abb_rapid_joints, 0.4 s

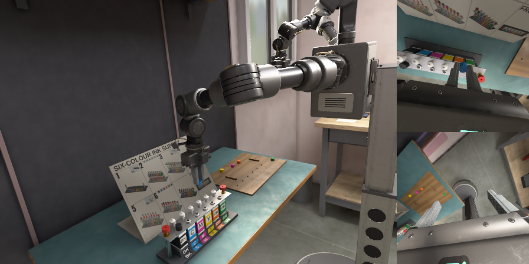R joints 144 38 -126 125 -68 33 -164, 420 -280 431, 0 0 -100, -42 -91 0, 110. L joints 100 75 -117 95 -73 1 106, 414 577 175, 0 0 -100, -7 -100 0, 18. Torso joints 913. Base. Camera -133 1209 606, 61 -74 -28, -78 -61 -10
T_ROB_R: MoveAbsJ [143.7,37.8,-125.6,125.4,-67.5,33.5,-164.0], vmax, fine, tool0;
T_ROB_R: g_MoveTo 110.0;
T_ROB_L: MoveAbsJ [100.5,75.3,-116.8,95.2,-73.1,1.3,105.6], vmax, fine, tool0;
T_ROB_L: g_MoveTo 17.7;
Set_torso [913.2];
Set_base [0.0,0.0,0.0];

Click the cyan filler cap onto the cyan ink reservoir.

T_ROB_R: MoveAbsJ [143.7,37.8,-125.6,125.4,-67.6,33.5,-164.0], vmax, fine, tool0;
T_ROB_L: MoveAbsJ [99.1,81.0,-116.6,78.2,-73.0,4.8,83.8], vmax, fine, tool0;
T_ROB_L: g_MoveTo 9.3;
